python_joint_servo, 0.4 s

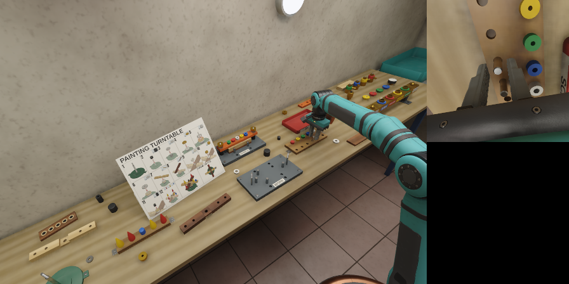R joints -27 16 86 0 78 66, 735 348 50, 0 0 -100, 63 78 0, 26. Base. Camera -304 449 840, 70 33 -64, 35 -93 -11
arm.servo_j([-0.476, 0.282, 1.501, 0.002, 1.354, 1.152])
arm.gripper.move(0.026)
base.move(0.000, 0.000, 0.000)

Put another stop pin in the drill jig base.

arm.servo_j([-0.475, 0.283, 1.522, 0.002, 1.330, 1.151])
